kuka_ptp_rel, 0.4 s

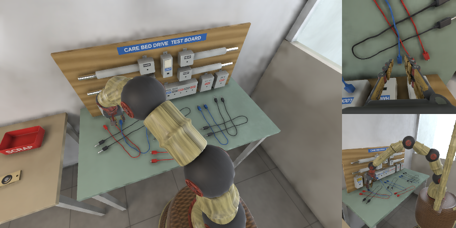R joints -27 27 30 75 -13 35 40, 679 296 861, 26 -1 -96, 5 100 0, 36. Torso joints 156. Base. Head -19 52. Camera 45 168 1643, 58 -20 -79, -32 -95 0

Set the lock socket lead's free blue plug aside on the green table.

PTP_REL {A1 0.21, A2 2.71, A3 0.82, A4 -1.56, A5 -1.57, A6 -1.85, A7 1.97}
